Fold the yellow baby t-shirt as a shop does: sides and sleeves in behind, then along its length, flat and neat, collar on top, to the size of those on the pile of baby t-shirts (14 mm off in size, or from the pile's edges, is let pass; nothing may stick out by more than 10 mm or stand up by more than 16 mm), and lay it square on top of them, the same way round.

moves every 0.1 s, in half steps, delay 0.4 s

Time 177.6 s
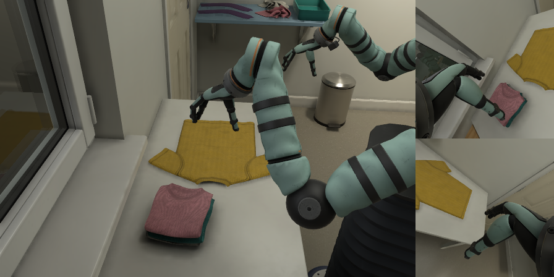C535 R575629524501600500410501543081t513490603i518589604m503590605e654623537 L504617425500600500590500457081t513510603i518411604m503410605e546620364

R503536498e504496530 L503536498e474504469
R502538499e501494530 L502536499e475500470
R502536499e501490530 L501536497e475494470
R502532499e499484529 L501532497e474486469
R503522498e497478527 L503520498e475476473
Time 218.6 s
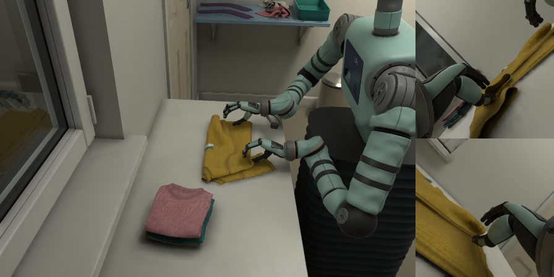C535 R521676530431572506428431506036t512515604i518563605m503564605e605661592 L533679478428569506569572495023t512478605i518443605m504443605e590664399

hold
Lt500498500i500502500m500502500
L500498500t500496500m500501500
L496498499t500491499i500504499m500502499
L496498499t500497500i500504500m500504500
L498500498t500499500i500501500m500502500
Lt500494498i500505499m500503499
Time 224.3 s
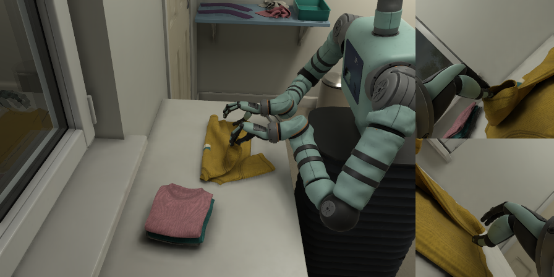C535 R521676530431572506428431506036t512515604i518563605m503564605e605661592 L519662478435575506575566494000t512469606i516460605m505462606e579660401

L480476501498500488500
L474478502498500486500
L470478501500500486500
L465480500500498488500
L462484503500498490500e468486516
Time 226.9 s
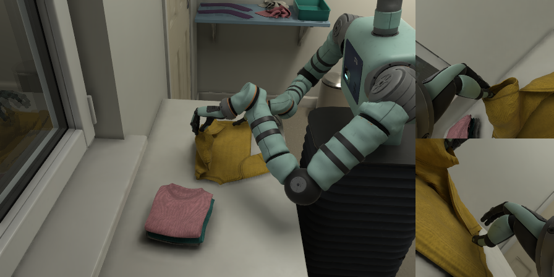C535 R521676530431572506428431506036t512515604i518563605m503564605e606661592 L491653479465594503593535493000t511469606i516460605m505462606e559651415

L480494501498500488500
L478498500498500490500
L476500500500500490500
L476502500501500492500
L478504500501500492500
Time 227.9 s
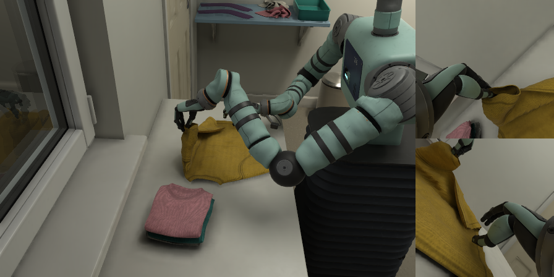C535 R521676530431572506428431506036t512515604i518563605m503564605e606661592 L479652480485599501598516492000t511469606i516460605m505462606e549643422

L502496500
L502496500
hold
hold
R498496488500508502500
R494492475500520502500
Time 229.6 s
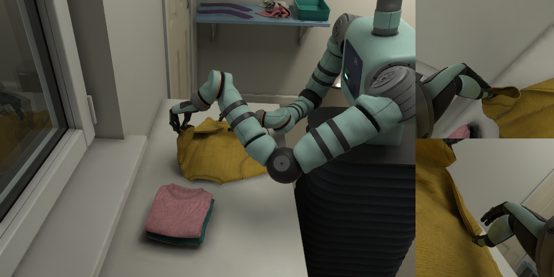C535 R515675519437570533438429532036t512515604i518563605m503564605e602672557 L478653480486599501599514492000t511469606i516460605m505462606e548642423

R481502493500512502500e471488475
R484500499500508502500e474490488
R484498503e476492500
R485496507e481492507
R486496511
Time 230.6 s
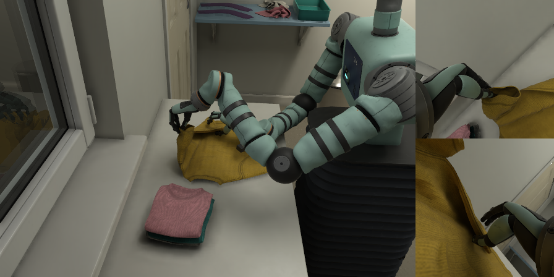C535 R505677518443569544445428543036t512515604i518563605m503564605e592668546 L478653480486599501599514492000t511469606i516460605m505462606e549641423

R496498511
R500496510
R504496510
R505496507
R505494507
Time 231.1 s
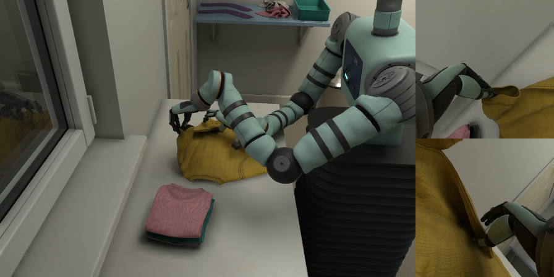C535 R501677522443569544445428543036t512515604i518563605m503564605e590668548 L478653480486599501599514492000t511469606i516460605m505462606e549641423

R508494509
R510494508
R509496505
hold
hold
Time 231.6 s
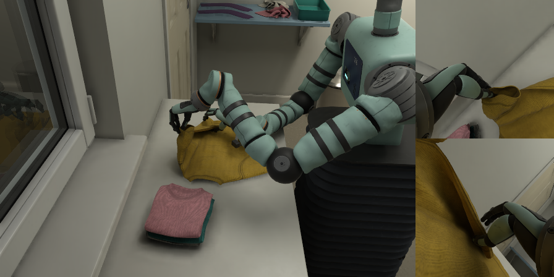C535 R502677524443569544445428543036t512515604i518563605m503564605e591668550 L478653480486599501599514492000t511469606i516460605m505462606e549641423

hold
Rt500501500i500499500m500499500
R502496502t501506499i500496499m500498499
Rt500502500i500498500m500498500
Rt500503500i500498500
Rt500508499i500495500m500497500
Rt500501500i500499500m500499500
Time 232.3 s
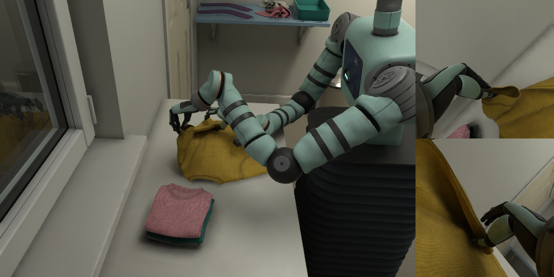C535 R503676524443569544445428543035t512516604i518563605m503563605e592669550 L478653480486599501599514492000t511469606i516460605m505462606e549641423

Rt500505499i500497499m500497499
Rt500499501i500499500m500498500
Rt500501500i500499500m500499500
Rt501506499i500496500m500498500
Rt500501500i500501500m501500500
Rt500505499i500497500m500498500
Rt499498501i500500501
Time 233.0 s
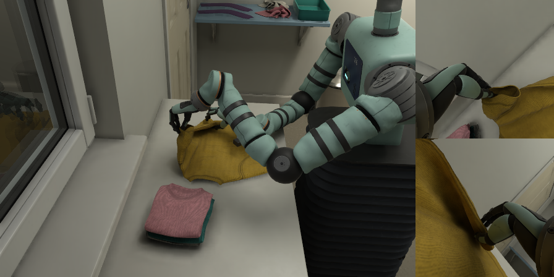C535 R503676524443569544445428543023t513523604i518557605m503559605e592669550 L478653480486599501599514492000t511469606i516460605m505462606e549641423

Ri500501500m499500500
Rt500505499i500497499m500498499
Rt500499500i500499500m500499500
Rt501505499i500496500m500498500
Rt501509497i500493498m500497499
Rt500500501i500498501m500497501
Rt500496501i500502501m500501501
Rt500500501i500499500m500499500
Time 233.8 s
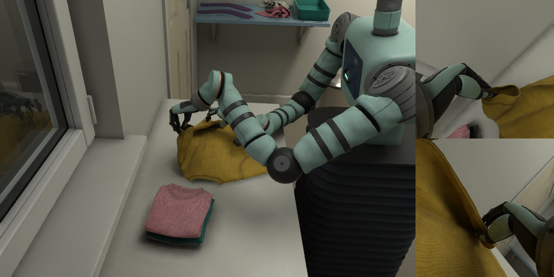C535 R503676524443569544445428543016t513527604i518554605m503556605e592669550 L478653480486599501599514492000t511469606i516460605m505462606e549641423

Rt501510497i500492497m500496498
hold
Rt499500501i500498501m500497501
Rt499498502m500498502
Rt499494501i500505501m500498501
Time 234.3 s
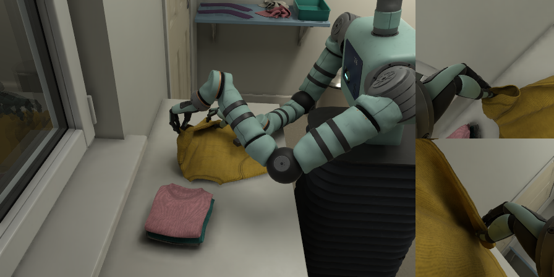C535 R503676524443569544445428543011t513529604i518550605m503554605e592669550 L478653480486599501599514492000t511469606i516460605m505462606e549641423

Rm500495500
Rt500496500m500495500
Rm500495500
Rm500495500
Rm500495500
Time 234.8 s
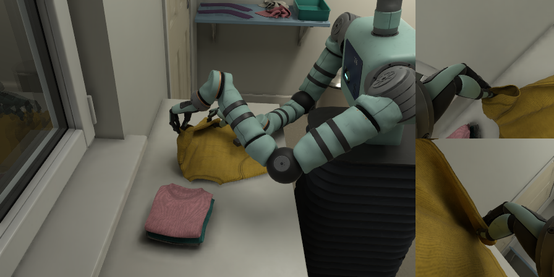C535 R503676524443569544445428543006t513530604i518549605m503549605e592669550 L478653480486599501599514492000t511469606i516460605m505462606e549641423

Ri500501500m500495500
Rt500503499i500498499m500499499
Rt501510497i499494498m501498498
Rt502515495i499490497m501497497
Rt501514496
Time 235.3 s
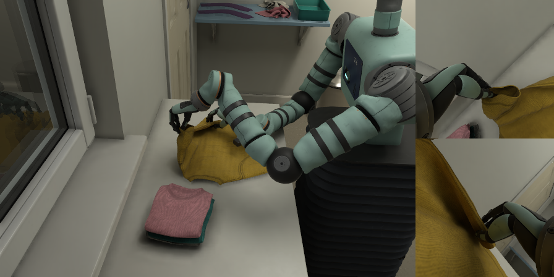C535 R503676524443569544445428543007t513528604i518552605m503542606e592669550 L478653480486599501599514492000t511469606i516460605m505462606e549641423

Rt501511496
Rt501511496m500495498
Rt501511496i500494498
hold
Ri500493498m500494497
Rt501512496
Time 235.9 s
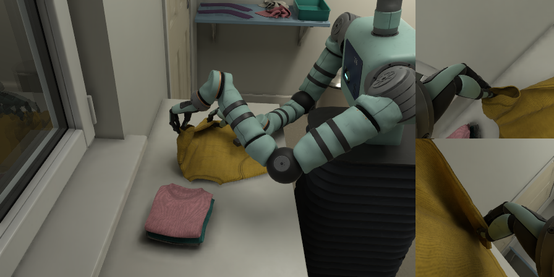C535 R503676524443569544445428543000t514534603i518547604m503541605e592669550 L478653480486599501599514492000t511469606i516460605m505462606e549641423

hold
Ri499493497m501494497
Rt501513495i499492497m501493497
R498494502500498498500
R497490505497494494500 L502498502
R495486507495490493500 L500500502
R492482510494486491500i500492497 L500502502
R488482512492484489500 L500502500
R486484513491482485500 L500504500
R484486513491480483500e483488540 L498504500
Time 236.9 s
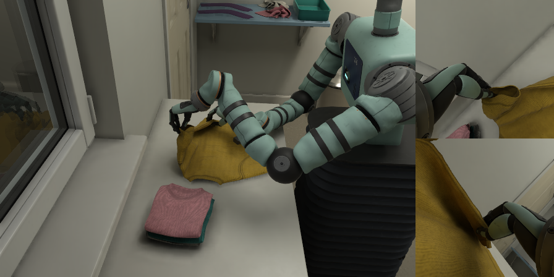C535 R502675525444573539440432541000t514534604i517547604m504541606e592669553 L477654480486599501599514492000t511469606i516460605m505462606e549642423

R482488515491478481500e479486544 L498504500
R481490518491476481500 L500504500
R479492518490476479500 L500504502
R476494516492476477500 L498504502
R478494514492478477500 L498504500
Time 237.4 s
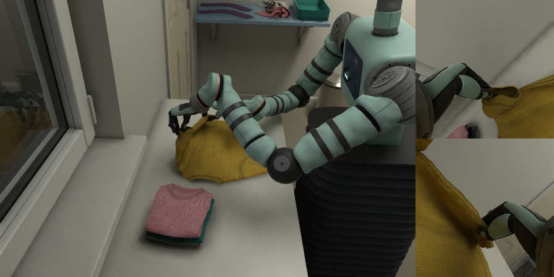C535 R497672528450584522423445533000t514534604i518547604m504541606e588666563 L477656480486599501599514492000t511469606i516460605m505462606e549642423

R478496514494480479500 L500504500
R480498512495480481500 L500504500
R481500509497484482500 L500504500
R483502509497486482500e472474517 L500502500
R485504507498488486500 L500502498
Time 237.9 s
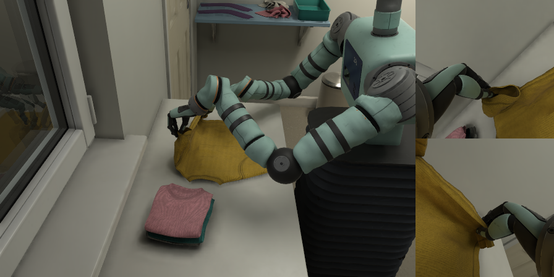C535 R492672532464593509409463520000t514534604i518547604m504540606e582661571 L476658481486599501599514492000t511469606i516460605m505462606e549642423

R487504506498490488500
R492502503499494492500 L502500500
R498500500
hold
R502496500500500500500
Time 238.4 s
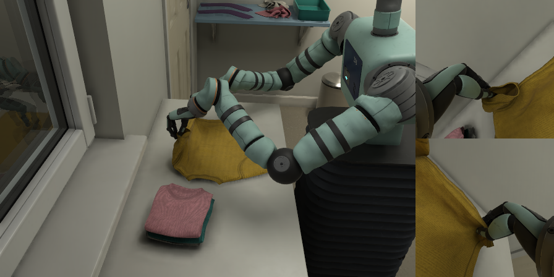C535 R487674534478598502403478508000t514534604i518547604m504540606e576655576 L475659481486599501599514492000t511469606i516460605m505462606e549642423

L502496500
hold
L504496499
R506496499500500502500 L510494498501500504500
R508494499501500506500 L516492499501500508500
R508492499501500508500 L520492499502500510500
R510494500501500508500 L522492498500500510500
R510494500500500510500 L526496498500500512500
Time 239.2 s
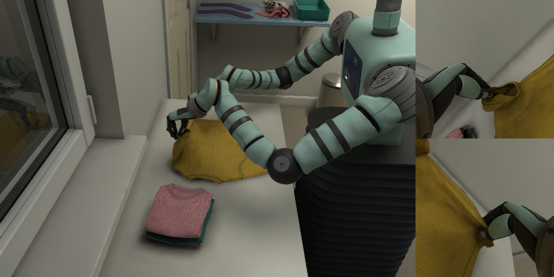C535 R487674534479598502403479508000t514534604i518547604m504540606e576655576 L475659481486599501599514492000t511469606i516460605m505462606e550643422

R510494500500500512500 L530496497500500514500
R512496500502500514500 L534496496503500516500
R514498498501500516500 L538500497503500518500
R516498497501500518500 L542504497501500520500
R516500499501500518500 L544508496500500522500
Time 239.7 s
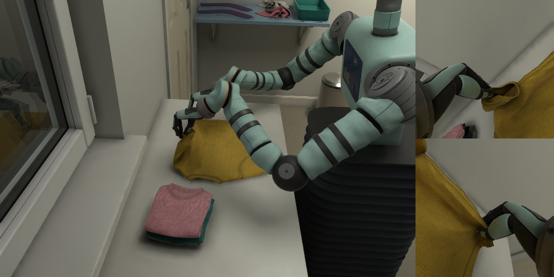C535 R489673534470595502405470508000t514534604i518547604m504540606e580657577 L482658480474597502596526492000t511469606i516460605m505462606e554648419

R516500499501500520500 L546514498500500524500e536520471
R516502497501500520500 L546518498502500524500
R516504497501500520500 L542522497502500522500
R514502500501500520500 L540524497502500522500
R514504500503500520500e520506509 L538524497502500522500
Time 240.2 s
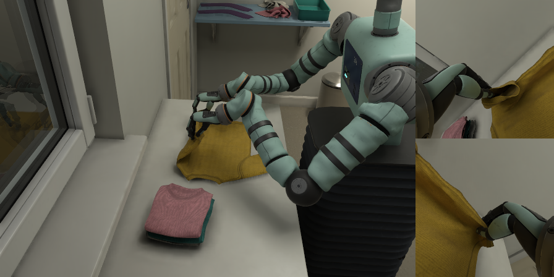C535 R492673533454589504411454507000t514534604i518547604m504540606e587660580 L492660479455589503589545493000t511469606i516460605m505462605e564654412

R514506500503500520500 L534526498502500522500
R512506500501500518500 L530526499501500518500
R510506500501500516500 L524524500501500516500
R510506498500500512500 L518522499500500514500
R510506498502500510500 L516520497502500510500e509502492
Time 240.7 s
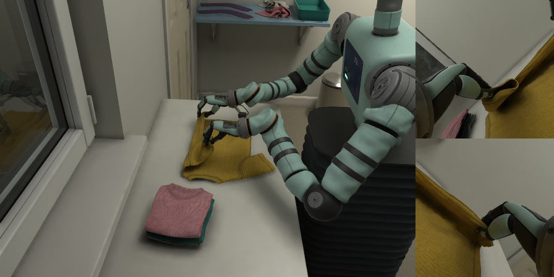C535 R495674533440580505420440506000t514534604i518547604m504540606e593663581 L501666479439579505579561494000t511469606i516460605m505462605e574660406

R508504499501500508500 L514516498501500508500
R506504499499500506500 L510514500499500506500
R504504499501500506500 L508512501499500504500
R504502501501500504500 L506508499501500504500
hold
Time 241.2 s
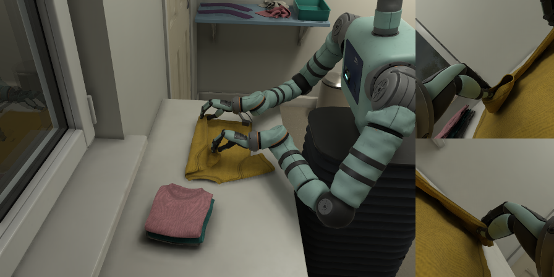C535 R497676533430571506429430506000t514534604i518547604m504540606e598665581 L507673479429570506570571495000t511469606i516460605m505462605e579662404

hold
hold
R504500499 L502504500
R506504499 L506510499
R506506499 L506508499
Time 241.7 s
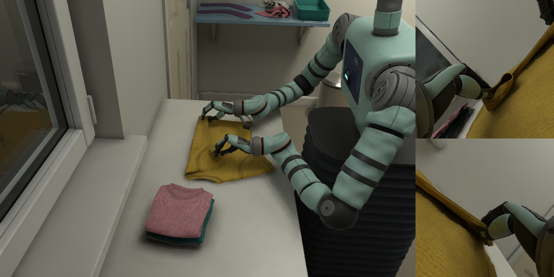C535 R497677533428569506431428506000t514534604i518547604m504540606e599665581 L508675479427568506568573495000t511469606i516460605m505462605e581662404

Rt500513495 L504504499m499505497
R498496500t500508497i499496498m499498498 L498500500t503484494i501506497m499501498
R494490499t499499500i500501500m499506500 L492494501t502496497i502494501m499493499
Rt499493501i500505501m499512500 L494492501t501504499i502487502m499487501
R498494500t498495501i500502501m500508500 Lt501496499i501495501m499495501
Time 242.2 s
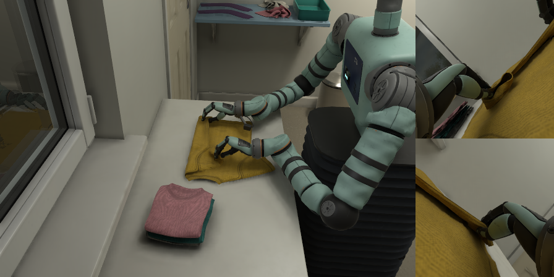C535 R498679533428570506431428506000t514534604i518546604m504540606e600666581 L508677478427568506568573495000t511469606i516460605m505462605e581663404

Rt499491501i500507501m500510500 L500494500t502501500i501490500m499494501
R500494500i500505500m500505500 L500494500t501506500i501488500m500493500
Rt500496500 Lt500508500i500488500
L502494500i500494500
R508496501 L506492499i500499499m500498500
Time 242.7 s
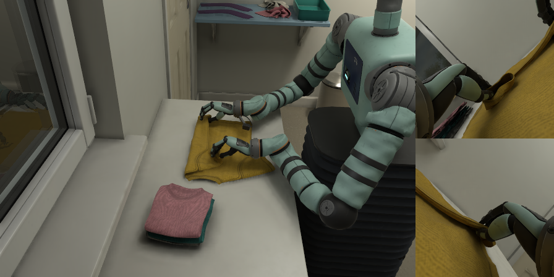C535 R497678533428570506431428506010t513528604i518551605m503551605e599665580 L507677479427568506568573495002t513468605i518455606m503453606e581662404

R514496500 L510488498i500501499
R518494499 L512484498
R518490499 L514482498
R520488499 L516480499
R524486498e510500508 L516480499
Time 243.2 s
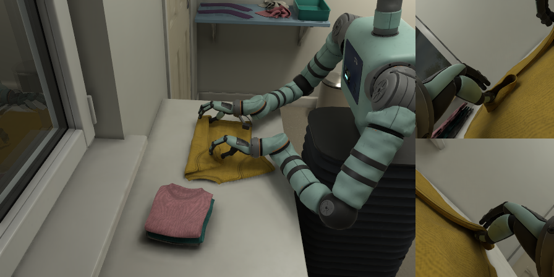C535 R497677533428570506431428506018t513524604i518555605m503554605e599665581 L507676478427568506568573495018t513476605i518445606m504446605e581662404

R526482498500500498500 L518478499499500494500
R526478499499500492500 L518474499500500488500e498498498
R527474501499500484500 L518472499499500482500
R527472503498500476500 L520474499498500476500
R531470503497500470500 L524474498497500472500
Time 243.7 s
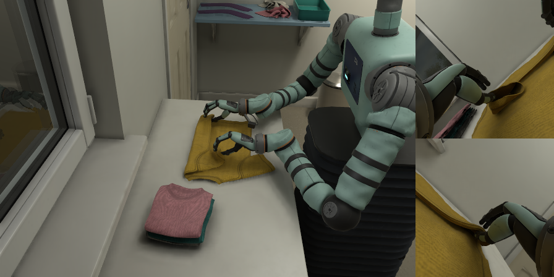C535 R503675532429570506430428506018t513524604i518555605m503554605e603666582 L511671478428569506569573495018t513476605i518445605m504445605e583663403

R535470502498500468500 L528474497497500470500
R538474499499500470500 L532480496497500470500
R538480499498500474500e499508480 L532484496498500474500e511514531
R526488499499500484500e498504488 L522490498499500484500
hold
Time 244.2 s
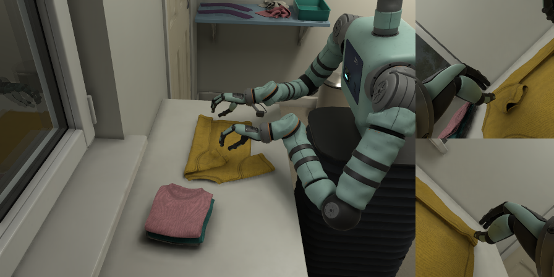C535 R511669533444583504417444507018t513524604i518555605m503554605e604666582 L517665478444583505582556493018t513476605i518445605m504445605e584665407

hold
hold
hold
R515498493501500506500t500498500i500501500m500502500 L522500498501500504500t500501500i500499500m500499500
R528500487502500510500t500497500i500502500m500503500 L542502497501500508500
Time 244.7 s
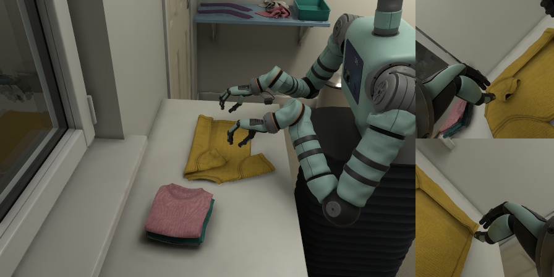C535 R518666533458591503410458507018t513524604i518555605m503554605e604667579 L522663477458591504590542493018t513476605i518445605m504445605e586667411

R532500484500500510500i500502500 L548502498500500510500m500499500
R532502484500500510500t500497500i500503500m500502500 L546504498500500512500t500501500i500499500m500499500e525500479
R530504487502500510500m500502500 L542508499502500510500m500499500e523498478
R528504485502500510500t500498500i500502500m500502500 L540508499501500508500t500501500i500499500m500499500e525500481
R526504485500500510500 L538508497500500510500t500501500i500499500m500499500e526500483
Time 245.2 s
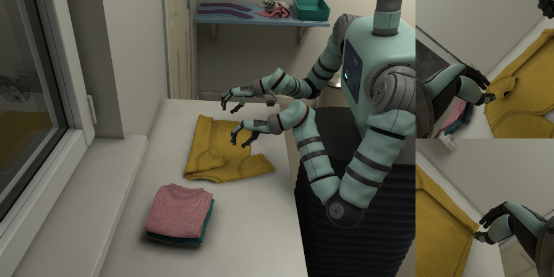C535 R522666531453588504412453507022t513522604i518556605m503557605e608669579 L529664477453588504588547493020t513477605i518445605m504445605e591668409

R528504485499500508500t500498500i500502500m500502500 L536508498500500510500t500501500i500499500m500499500e524500484
R528504485501500508500 L536508498501500508500t500501500e522498486
R526504485501500508500t500498500i500502500m500502500 L534508498501500508500t500501500i500499500m500499500e518498487
R524506486499500508500 L531510501501500508500e518498489
R524506486499500508500t500498500i500501500 L528510499499500508500t500501500e516498489
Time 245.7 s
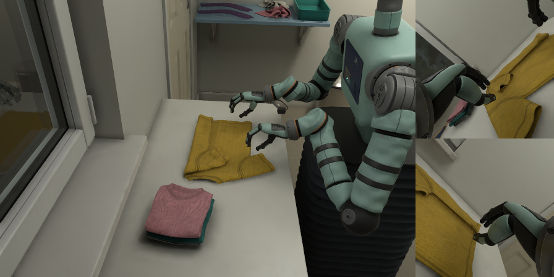C535 R528668527446584504416446507027t513520604i518559605m503559605e615670579 L538666476446584504584554493022t512478605i518443605m504443606e598668404

R526506483501500508500 L530510499499500508500e516496489
R528508483501500508500i500501500m500501500 L530512499501500508500i500499500m500499500e516496489
R526510483499500508500 L528512499501500508500
R524510484501500508500t500499500i500501500 L526514499501500508500
R522510486501500506500 L522514500501500506500
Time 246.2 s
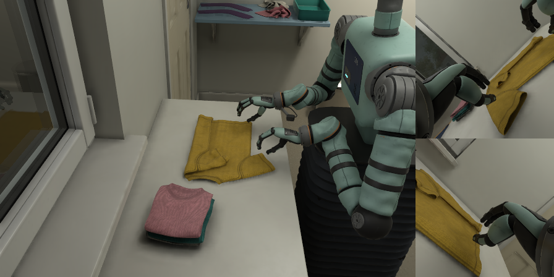C535 R535670523440580505421439506031t512518604i518561605m503561605e621670579 L547669476439579505579561493024t512479605i518442605m504442606e603668400

R518508489499500506500 L518512501499500504500
R510508490 L513512502499500504500
R507510493 L508512501500500502500
R506508497 L504512499
R504508497 L502510502
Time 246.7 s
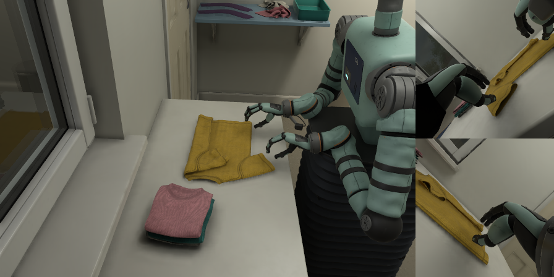C535 R541673519434575506425434506033t512517604i518562605m503562605e626671577 L553673476434575506575566494025t512479605i518441605m504441606e607667398

R502508498e493498505 L502508502
R502506500e493498507 L502508502
Re499500504
hold
hold
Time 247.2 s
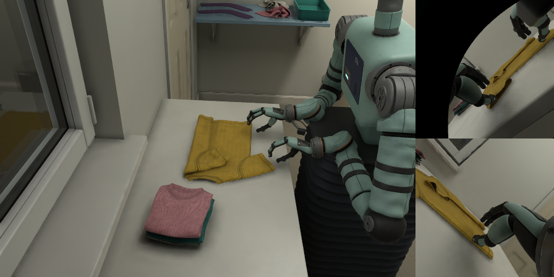C535 R542676517433574506426433506033t512516604i518562605m503562605e626671577 L555677476433574506574567494025t512479605i518441605m504441606e608667398

L498496498500500488500
R502498500 L491496497498500476500i500501500m500501500e497502505
L491496495498500474500e495504509
L491494497498500474500e500506512
L493494497498500474500e503506516
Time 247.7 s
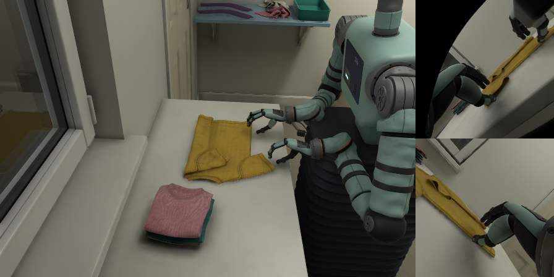C535 R542677517433574505426433506033t512516604i518562605m503562605e626671578 L555678476434575505575566494025t512479605i518441605m504441606e608667398

L493496497498500474500
L493498497498500474500
L492496499500500476500
L492498499498500476500
L492498499498500474500
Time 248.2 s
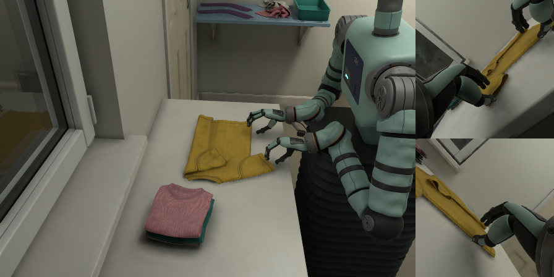C535 R542677517433574505426433506033t512516604i518562605m503562605e626670578 L553678475455589504589545493025t512479605i518442605m504442606e608669402

L491500497497500472500e501512540
L493502497498500474500e499512541
L494502499498500478500
L496504499499500482500
L498504498498498486500
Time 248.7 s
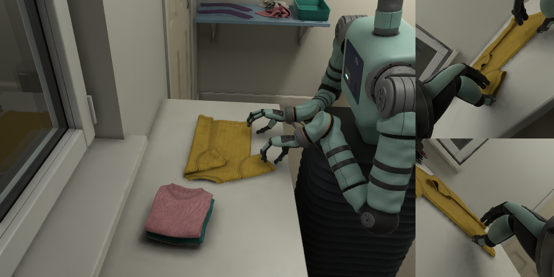C535 R542677517433574506426433506033t512516604i518562605m503562605e626670578 L550679475481598502598519492024t512479605i518442605m504442606e610672411

L498504500499498492500
L500502500499500496500
L500504500499500496500
L500506500
L502506500
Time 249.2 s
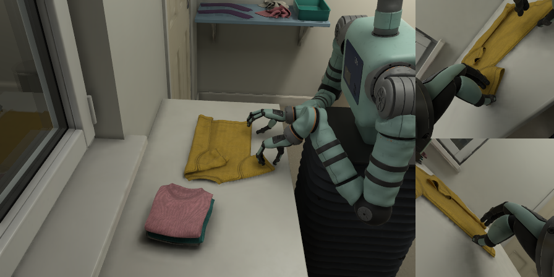C535 R542677517433574505426433506033t512516604i518562605m503562605e626671578 L549681475497600500600503492024t512479605i518442605m504442606e610674419

hold
L502502500t500498500i500502500m500501500
L500502500t501493498i500503499m500502499
L498502500t501487497i499507498m500504499
L498502500500500498500t502484495i499510497m500505498
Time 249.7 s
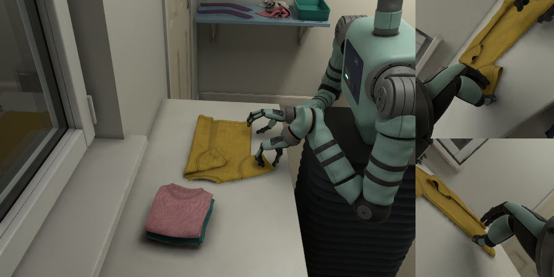C535 R542677517433574505426433506033t512516604i518562605m503562605e626671578 L549682475499600500600501492024t512479605i518443605m504443605e610674419

L498500500m500504499
L498500498499500496500m500503500
L498498498499500496500t500496499i500503500m500502500
L496498501499500496500m500502500
L496498501501500494500t500495499i500504499e491500508
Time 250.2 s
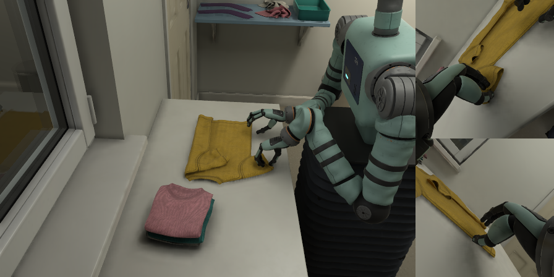C535 R542677517433574505426433506033t512516604i518562605m503562605e626671578 L548683475499600500600501492003t514464601i517451603m504448603e610674420

Lt500494498i500505499m500502500e488498502
L498498498499500496500
Lt500493498e492498501
L500498500i500505498m500502500
Li500506498
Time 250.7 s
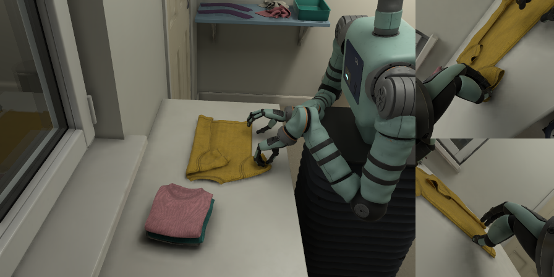C535 R542677517433574505426433506033t512516604i518562605m503562605e626671578 L547683475504600500600496492000t514464601i517452603m504451603e608674422

Lt501492497m500502500
hold
Li500507498m500502500
hold
Lt501491497
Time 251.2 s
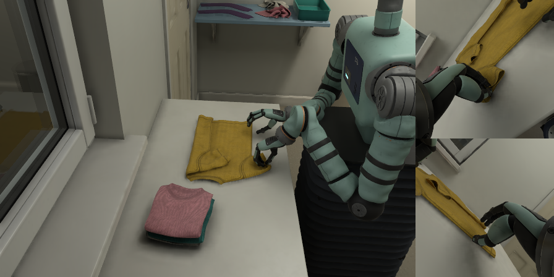C535 R542677517433574505426433506033t512516604i518562605m503562605e626670578 L547682475505600500600495492000t513464602i518453604m504454604e607674422

hold
Lm500502499
L502498500t501490496i499508497
L502492500500500502500
L504486499501500504500
L504480499501500506500
L504476499501500508500
L502472500499500506500
L498466500499500506500
L492462501
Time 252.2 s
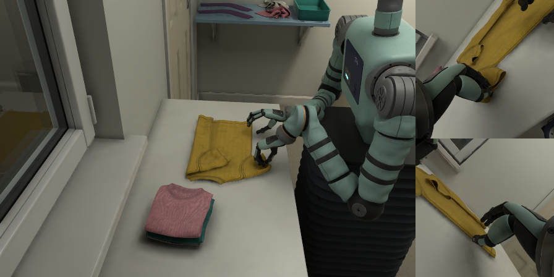C535 R542677517434574505426433506033t512516604i518562605m503562605e626670578 L547681475503600500600497492000t513464602i518452604m503454603e607674422

L488460502501500504500e483500529
L486460502
L482462501500500502500
L480468501
L478472502500500498500
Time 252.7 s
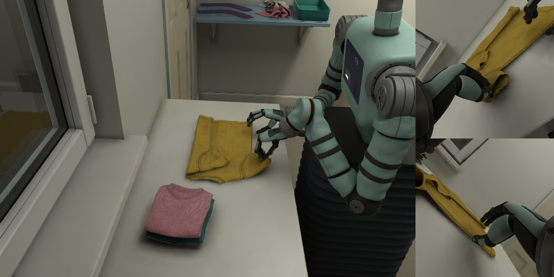C535 R542677518433574505426433506033t512516604i518562605m503562605e626670578 L545671475498600500600502492000t513464602i518452604m503454603e606675428

L478474502499500496500e470494540
L476476502499500494500e465492532
L476480500499500494500e469490532
L478482500499500494500e473490529
L482486501499500494500e478490524
